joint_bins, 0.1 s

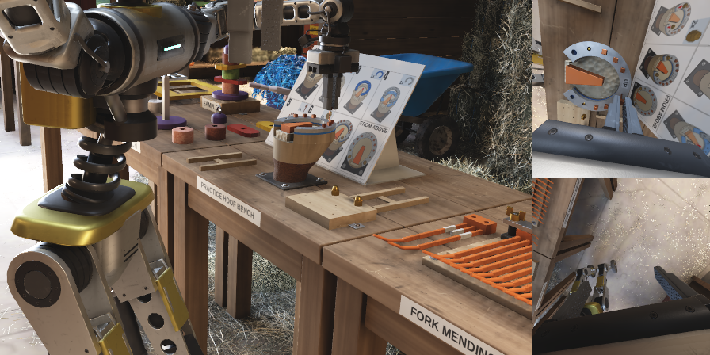R joints -5 126 27 94 -51 104 -161, 352 -381 383, 0 0 -100, 0 -100 0, 110. L joints 73 96 -64 114 -85 97 -26, 315 450 173, 0 0 -100, 69 72 0, 7. Torso joints 426. Base. Camera 519 -1034 452, -22 93 -29, 97 24 4

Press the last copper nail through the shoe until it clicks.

128 128 128 128 128 128 128 255 126 128 126 128 127 124 128 0 128 128 128 128
